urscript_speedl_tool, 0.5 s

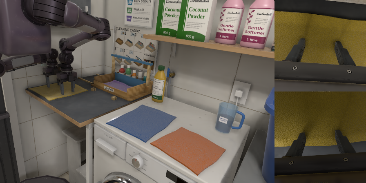R -396 451 1122, 0 100 -1, 63 0 78, 62. L -525 451 1226, 0 100 0, 63 0 78, 63. Base. Camera 1321, 3 35 94, 100 -8 0

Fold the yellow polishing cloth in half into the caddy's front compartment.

speedl(in_tool([0.002, 0.000, 0.009, 0.00, 0.00, 0.00]), a=5) # right
rq_move(111) # right
speedl(in_tool([0.001, -0.002, 0.008, 0.00, 0.00, -0.01]), a=5) # left
rq_move(110) # left
set_base([0.000, 0.000, 0.000])
